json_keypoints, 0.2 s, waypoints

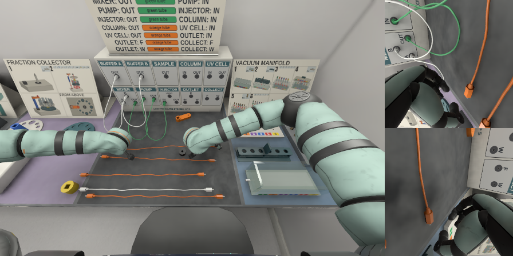R 436 -127 890, -8 -71 -70, 99 1 -13, 13, tips 14 22 90, 14 58 91, 5 37 63. L 428 365 891, -10 71 -70, -99 0 13, 13, tips 14 -21 90, 15 -58 91, 6 -37 62. Base. Head 0 46. Camera 123 1 1394, 62 0 -78, 0 -100 0
{"right": {"points": [446.3, -42.1, 974.2, 419.9, -127.4, 892.3, 452.8, -126.9, 887.9], "thumb": [14.3, 21.5, 90.4], "index": [14.5, 57.6, 91.4], "middle": [5.2, 37.0, 62.5]}, "left": {"points": [439.3, 280.1, 975.3, 411.2, 364.7, 893.3, 444.4, 364.9, 888.9], "thumb": [14.2, -21.1, 90.3], "index": [14.7, -57.7, 91.1], "middle": [5.7, -36.8, 62.3]}, "base": [0.0, 0.0, 0.000], "head": [0.001, 0.802]}

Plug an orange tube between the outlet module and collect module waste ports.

{"right": {"points": [446.7, -39.5, 960.8, 418.8, -124.1, 878.7, 451.7, -124.5, 874.6], "thumb": [14.3, 21.3, 90.5], "index": [14.4, 57.0, 91.5], "middle": [5.2, 37.1, 62.6]}, "left": {"points": [435.1, 279.0, 961.9, 410.7, 365.4, 880.6, 443.7, 364.1, 876.2], "thumb": [13.5, -21.6, 89.8], "middle": [5.7, -36.8, 62.4]}, "base": [0.0, 0.2, 0.000]}
